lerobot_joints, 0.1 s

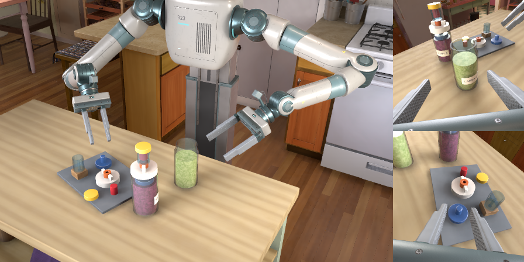R joints 33 39 -33 119 -127 70 3, 636 -141 97, 51 53 -68, 72 -69 1, 48. L joints 32 78 -52 127 62 -19 -171, 563 275 137, 64 -62 -46, -69 -72 1, 118. Torso joints 752. Base. Camera 1688 635 887, -80 -31 -51, -38 92 3
{"right_j1.pos": 32.9, "right_j2.pos": 38.6, "right_j3.pos": -32.9, "right_j4.pos": 118.8, "right_j5.pos": -126.8, "right_j6.pos": 70.3, "right_j7.pos": 3.0, "right_grip.pos": 37, "left_j1.pos": 31.6, "left_j2.pos": 78.2, "left_j3.pos": -51.7, "left_j4.pos": 127.2, "left_j5.pos": 62.5, "left_j6.pos": -18.6, "left_j7.pos": -171.0, "left_grip.pos": 92, "t1.pos": 752.2, "forward.pos": 0.0, "left.pos": 0.0, "turn_left.pos": 0.0}

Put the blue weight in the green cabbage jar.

{"right_j1.pos": 32.5, "right_j2.pos": 37.9, "right_j3.pos": -33.2, "right_j4.pos": 117.8, "right_j5.pos": -128.1, "right_j6.pos": 69.8, "right_j7.pos": 3.4, "right_grip.pos": 37, "left_j1.pos": 45.2, "left_j2.pos": 77.0, "left_j3.pos": -68.1, "left_j4.pos": 125.2, "left_j5.pos": 63.6, "left_j6.pos": -15.5, "left_j7.pos": -173.4, "left_grip.pos": 92, "t1.pos": 752.6, "forward.pos": -0.2, "left.pos": -0.1, "turn_left.pos": 0.0}
